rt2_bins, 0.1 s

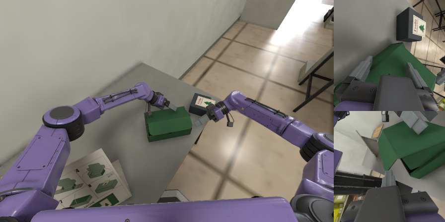R 461 -170 160, -31 85 -43, 76 -5 -64, 0. L 607 -34 104, 7 -63 -78, -52 -69 51, 94. Base. Head -3 54. Camera 123 -3 749, 58 -3 -81, -5 -100 0

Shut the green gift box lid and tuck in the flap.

0 126 129 132 113 100 138 255 128 128 128 128 128 128 0 128 128 128 128 128
